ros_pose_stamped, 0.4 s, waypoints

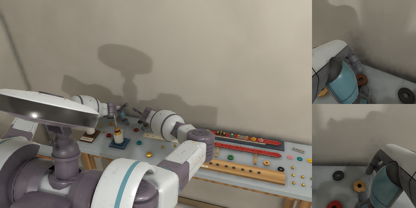R 923 82 838, 15 41 -90, 94 -35 0, 30, tips 24 24 133, 25 92 135, 9 55 93. L 958 253 822, 27 -32 -91, -75 -66 1, 22, tips 24 -28 134, 25 -87 135, 9 -54 92. Camera -344 -437 1934, 78 28 -57, 29 -95 -7
right_pose: {position: {x: 0.9231, y: 0.0823, z: 0.8383}, orientation: {x: -0.801, y: -0.556, z: -0.182, w: 0.128}}
right_gripper: {position: 0.0296}
right_thumb: {thumb_x: 0.0243, thumb_y: 0.0236, thumb_z: 0.1335}
right_index: {index_x: 0.0247, index_y: 0.0925, index_z: 0.1347}
right_middle: {middle_x: 0.0088, middle_y: 0.0546, middle_z: 0.0928}
left_pose: {position: {x: 0.9576, y: 0.2529, z: 0.8218}, orientation: {x: 0.891, y: -0.400, z: 0.195, w: 0.093}}
left_gripper: {position: 0.0218}
left_thumb: {thumb_x: 0.0245, thumb_y: -0.0284, thumb_z: 0.1336}
left_index: {index_x: 0.0253, index_y: -0.0872, index_z: 0.1350}
left_middle: {middle_x: 0.0088, middle_y: -0.0541, middle_z: 0.0925}

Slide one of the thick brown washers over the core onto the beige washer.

right_pose: {position: {x: 0.9225, y: 0.0828, z: 0.8385}, orientation: {x: -0.801, y: -0.556, z: -0.182, w: 0.127}}
right_gripper: {position: 0.0294}
right_thumb: {thumb_x: 0.0245, thumb_y: 0.0236, thumb_z: 0.1334}
right_index: {index_x: 0.0248, index_y: 0.0925, index_z: 0.1347}
right_middle: {middle_x: 0.0088, middle_y: 0.0546, middle_z: 0.0930}
left_pose: {position: {x: 0.9569, y: 0.2531, z: 0.8198}, orientation: {x: 0.891, y: -0.399, z: 0.196, w: 0.092}}
left_gripper: {position: 0.0137}
left_thumb: {thumb_x: 0.0244, thumb_y: -0.0334, thumb_z: 0.1334}
left_index: {index_x: 0.0265, index_y: -0.0787, index_z: 0.1350}
left_middle: {middle_x: 0.0088, middle_y: -0.0543, middle_z: 0.0923}
